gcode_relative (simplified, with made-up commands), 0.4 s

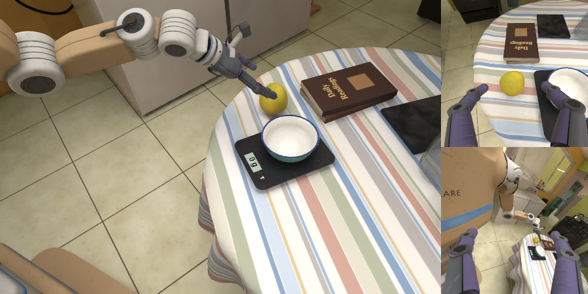R 260 71 1101, -47 83 -29, 73 56 40, 126, tips 0 -74 146, 0 74 147. L 349 724 728, 47 52 -71, 75 -67 0, 94, tips 0 56 146, 0 -55 147. Camera 599 183 1228, -37 51 -78, 87 48 -10

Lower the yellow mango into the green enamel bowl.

T1 G91 G1 X0.0 Y0.1 Z0.0
T2 G91 G1 X-2.9 Y4.2 Z-8.3 A0.0 B0.0 C0.0 S94.2
